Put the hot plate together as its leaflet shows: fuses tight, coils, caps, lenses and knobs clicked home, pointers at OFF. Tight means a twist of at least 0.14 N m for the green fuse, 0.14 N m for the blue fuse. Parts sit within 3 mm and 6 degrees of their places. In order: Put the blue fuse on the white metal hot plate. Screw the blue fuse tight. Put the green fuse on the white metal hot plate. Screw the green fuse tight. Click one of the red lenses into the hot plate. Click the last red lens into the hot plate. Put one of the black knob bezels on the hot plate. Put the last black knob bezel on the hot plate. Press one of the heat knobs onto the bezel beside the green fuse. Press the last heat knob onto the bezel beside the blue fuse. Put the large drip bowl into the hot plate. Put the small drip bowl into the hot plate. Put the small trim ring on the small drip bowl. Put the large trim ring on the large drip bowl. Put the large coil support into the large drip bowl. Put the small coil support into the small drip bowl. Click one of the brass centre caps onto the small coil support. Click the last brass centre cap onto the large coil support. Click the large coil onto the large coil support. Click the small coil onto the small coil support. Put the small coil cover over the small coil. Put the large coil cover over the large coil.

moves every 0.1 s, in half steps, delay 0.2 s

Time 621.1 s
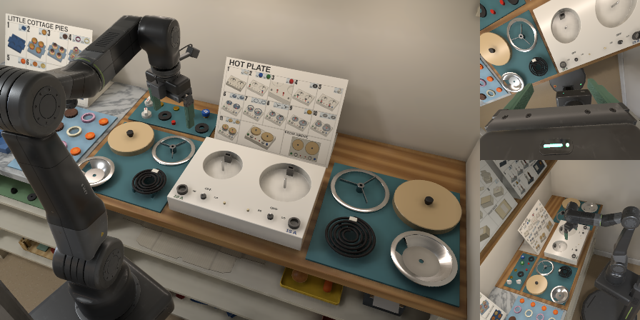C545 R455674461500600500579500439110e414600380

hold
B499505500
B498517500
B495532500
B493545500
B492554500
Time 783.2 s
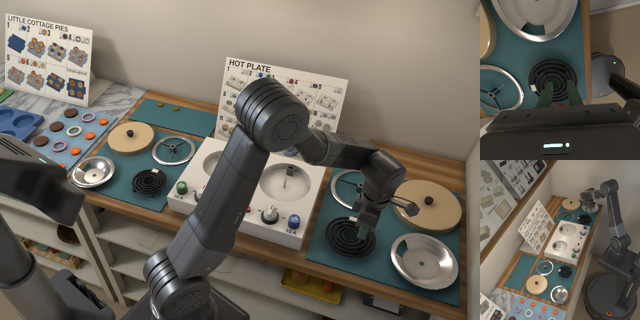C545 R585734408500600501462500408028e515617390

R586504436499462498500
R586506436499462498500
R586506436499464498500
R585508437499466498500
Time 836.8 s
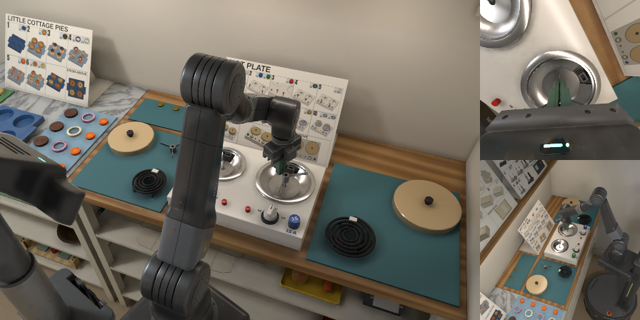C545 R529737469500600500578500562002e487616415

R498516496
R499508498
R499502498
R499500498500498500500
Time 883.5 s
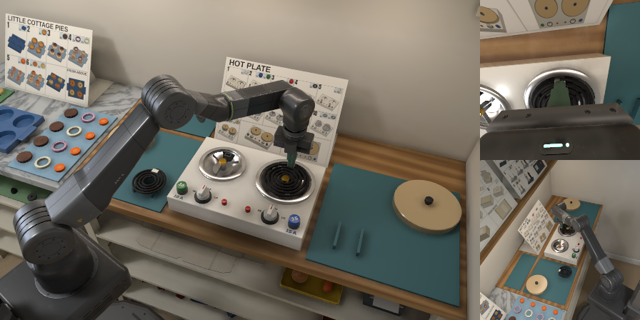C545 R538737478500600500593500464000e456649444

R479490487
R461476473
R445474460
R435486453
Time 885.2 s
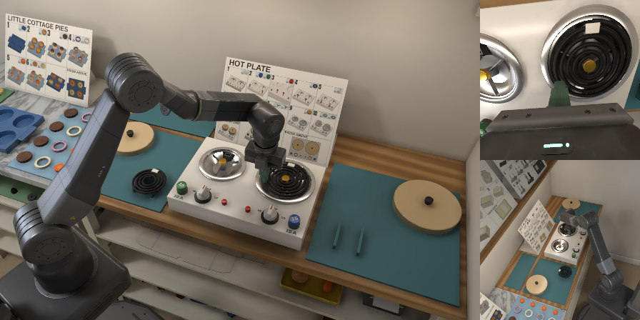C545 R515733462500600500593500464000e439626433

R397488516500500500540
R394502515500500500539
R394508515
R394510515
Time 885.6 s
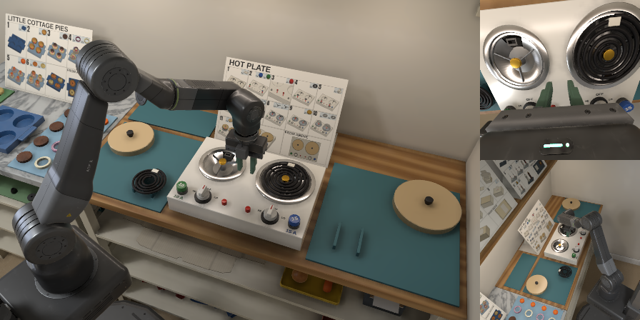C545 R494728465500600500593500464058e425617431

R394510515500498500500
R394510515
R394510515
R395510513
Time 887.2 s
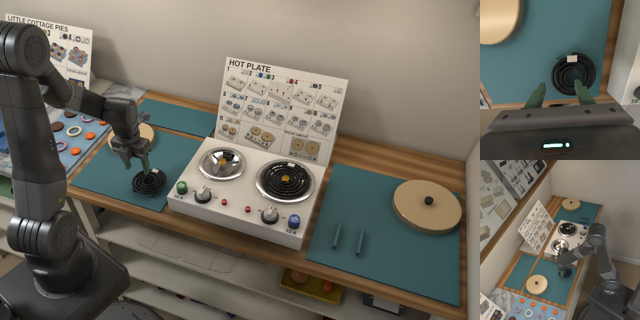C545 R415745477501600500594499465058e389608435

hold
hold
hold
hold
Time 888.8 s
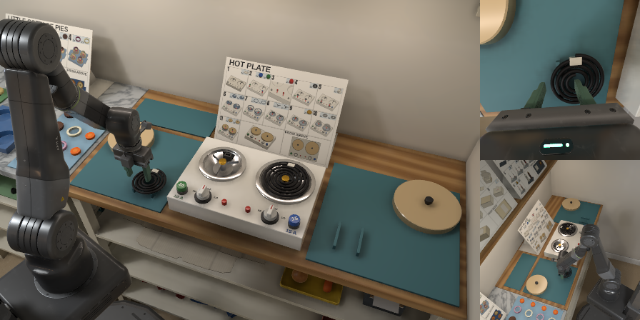C545 R416750477500600500593500464058e390610440

R501500497500500500460
R499500498500500500460
R500498500500500500460
R499498498
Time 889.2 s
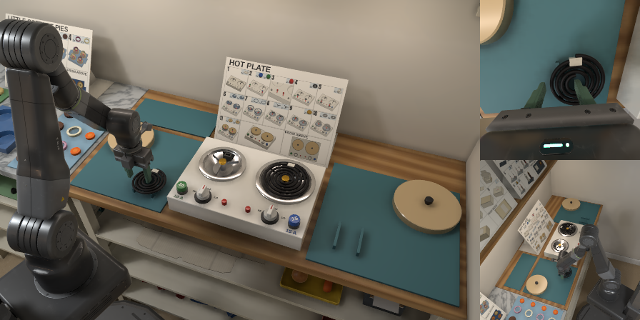C545 R416751477500600500593500464058e391610441

R499498498502500499460
R499498498502500499490
R499500498500500500490
R499500498500500500490
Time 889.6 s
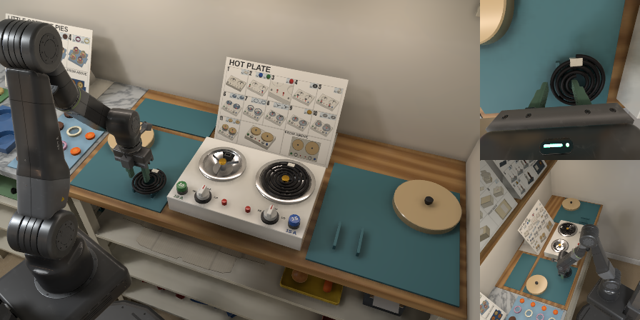C545 R416750477501600500593500464047e390610440

hold
hold
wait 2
R501482497
R501464497
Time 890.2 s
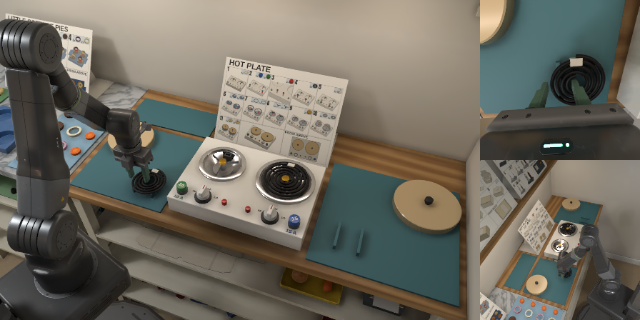C545 R416750477500600500593500464047e390610440

R499448498
R500444500
R500462500
hold
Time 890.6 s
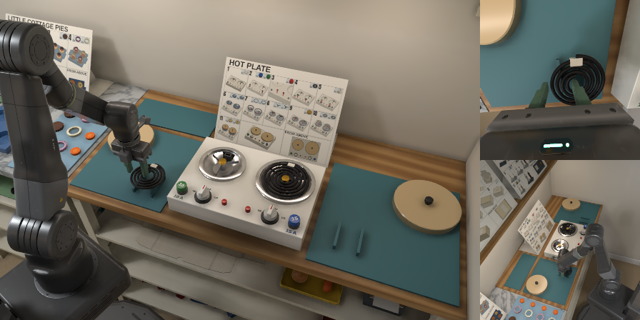C545 R416740477500600501593500464047e388606431

R500498500
hold
R504494498
R522474500
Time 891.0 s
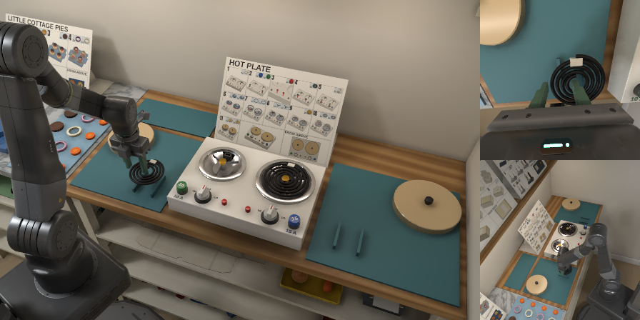C545 R416739477500600500593500464047e388606430

R545454505
R573454509500500500500
R591464512
R601472515
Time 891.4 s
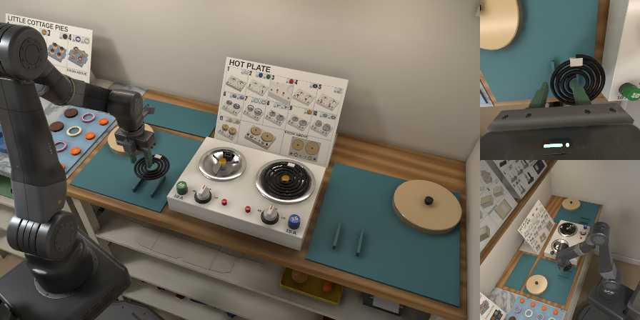C545 R425732478500600500593500464047e390605426

R604474516
R604476516
R603476514
R603476514
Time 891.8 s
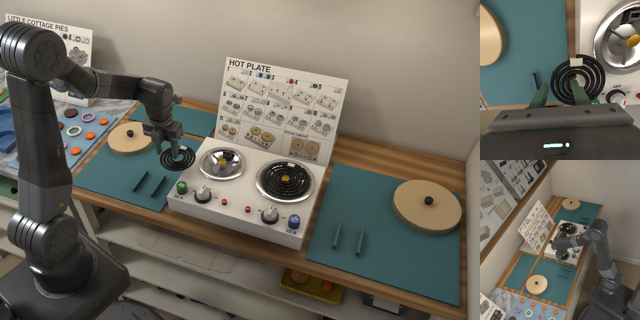C545 R447727482500600500593501464047e399607430

R603478514
R599492514
R589508511
R555530508
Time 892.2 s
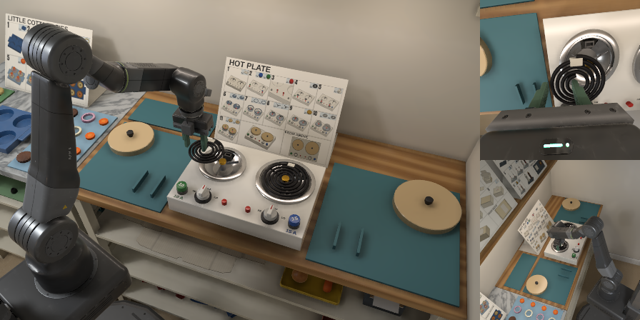C545 R469723485500600500593500464047e411612435

R519540503
R499528498
hold
hold
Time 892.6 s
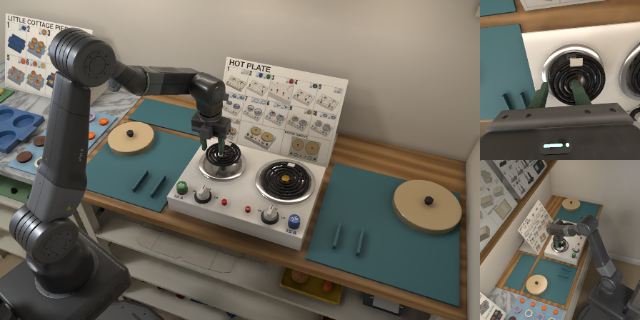C545 R476730486500600500593500464047e417617440

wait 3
R497498499
hold
R497498499
hold
hold
R497506499
R497514499
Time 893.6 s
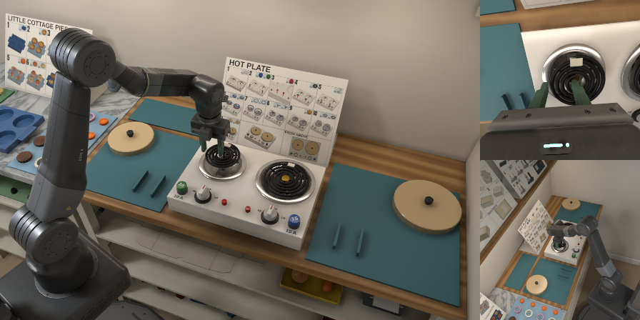C545 R476730486500600500593500464047e417617440

R499524498
R500526500
R499520498
R497510499
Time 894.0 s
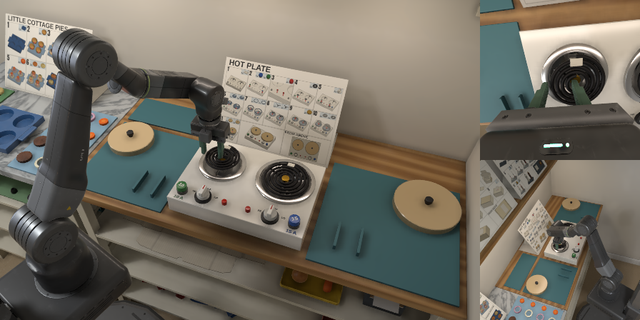C545 R476734486500600500593500464047e418618442

hold
hold
hold
R499496498500500500514
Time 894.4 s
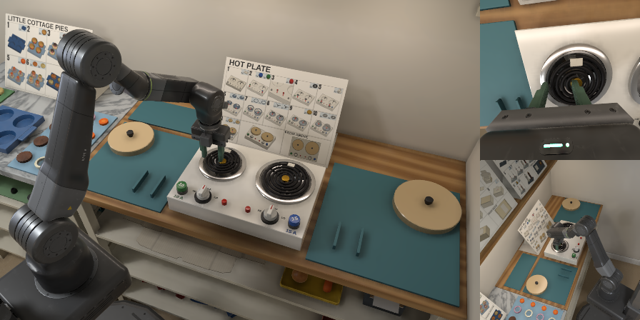C545 R476737486500600500593500464047e419619442

R499496498500500500508
hold
hold
hold
hold
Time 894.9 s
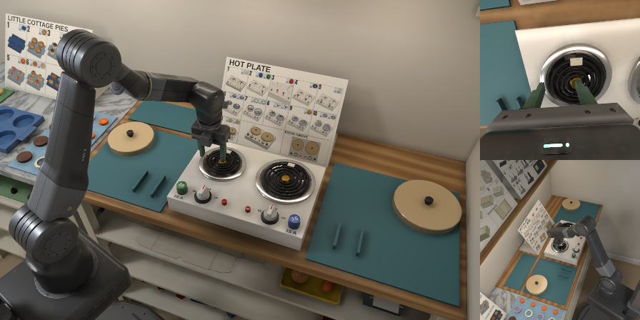C545 R476736486500600500593500464056e419619442

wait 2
R511486506
R526474515500500500460
R543478526500500500460
R552494531500500500460
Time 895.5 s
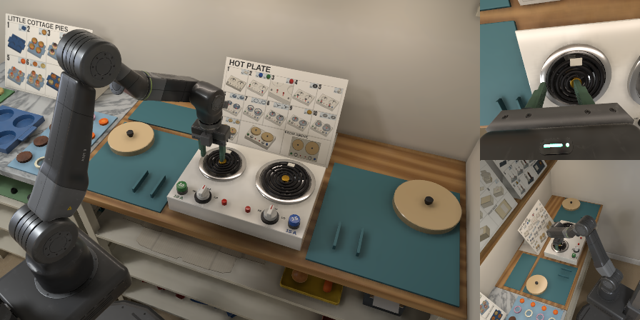C545 R478734487500600500593500464055e420619442

R540512525
R523520514
R509516505502500499466
R502510499
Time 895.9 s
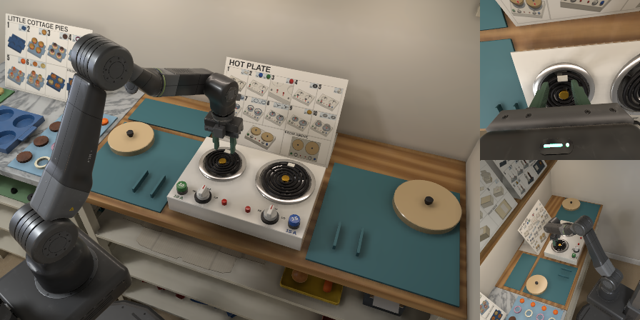C545 R487735493500600500593500464015e425625447

R499506498
R499506498
R497506499
R497508499
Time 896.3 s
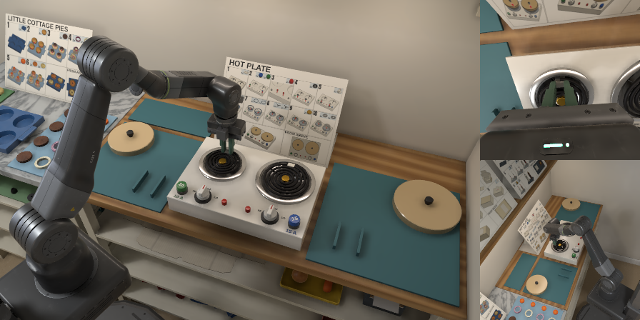C545 R488737493500600500593500464000e426625447

hold
hold
R485492491
R470478480
R457476468
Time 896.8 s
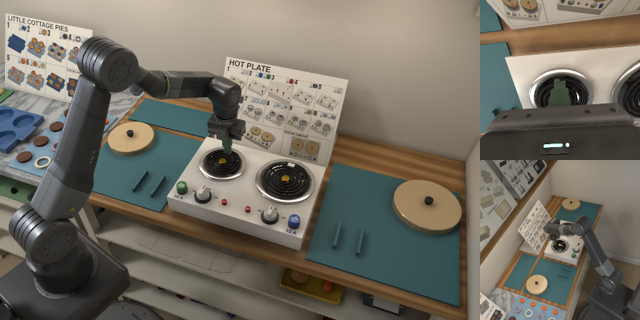C545 R487737493500600500593500464000e425625447

R448488463
R445498462
R447500461
R459506469
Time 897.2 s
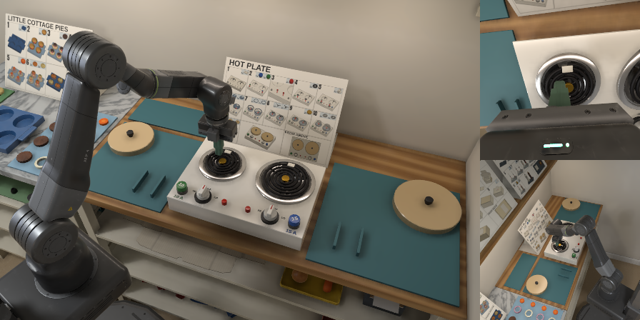C545 R478734486500600500593500464000e418618441

R475514482
R488518492
R495514498
hold
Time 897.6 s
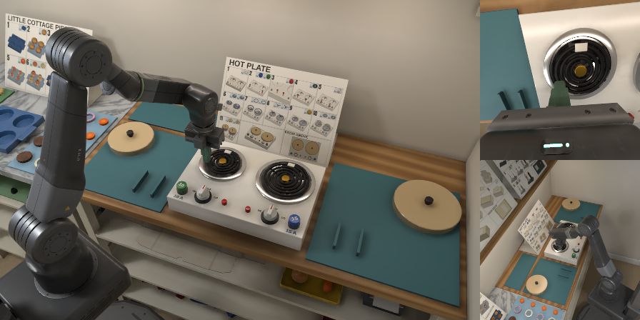C545 R471736481500600500593500464000e416616439

R499504498
hold
hold
R493474503
R480446510500500500538
